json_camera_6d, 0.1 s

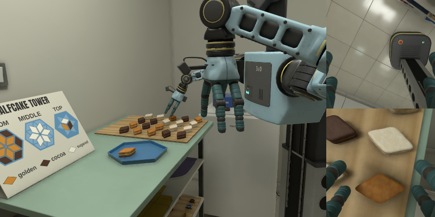R 43 16 1596, -44 85 27, 18 -21 96, 82, tips 19 -49 131, 19 49 131, -19 49 131, -19 -49 131. L 125 20 584, 4 98 21, -12 -20 97, 112, tips 19 66 131, 19 -66 131, -19 -66 131, -19 66 131. Base. Camera 419, -4 -98 -21
{"right": {"position": [0.043, 0.016, 1.596], "rotation": [-0.878, -0.475, 0.062, 0.182, -0.211, 0.960], "gripper": 0.082, "thumb": [0.019, -0.049, 0.131], "index": [0.019, 0.049, 0.131], "middle": [-0.019, 0.049, 0.131], "ring": [-0.019, -0.049, 0.131]}, "left": {"position": [0.125, 0.020, 0.584], "rotation": [-0.992, 0.064, -0.106, -0.117, -0.204, 0.972], "gripper": 0.112, "thumb": [0.019, 0.066, 0.131], "index": [0.019, -0.066, 0.131], "middle": [-0.019, -0.066, 0.131], "ring": [-0.019, 0.066, 0.131]}, "base": [0.000, 0.000, 0.000]}

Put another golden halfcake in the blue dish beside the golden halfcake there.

{"right": {"position": [0.042, 0.023, 1.597], "rotation": [-0.877, -0.476, 0.062, 0.182, -0.210, 0.961], "gripper": 0.082, "thumb": [0.019, -0.049, 0.131], "index": [0.019, 0.049, 0.131], "middle": [-0.019, 0.049, 0.131], "ring": [-0.019, -0.049, 0.131]}, "left": {"position": [0.126, 0.020, 0.584], "rotation": [-0.992, 0.064, -0.106, -0.117, -0.206, 0.972], "gripper": 0.112, "thumb": [0.019, 0.066, 0.131], "index": [0.019, -0.066, 0.131], "middle": [-0.019, -0.066, 0.131], "ring": [-0.019, 0.066, 0.131]}, "base": [0.000, 0.000, 0.000]}
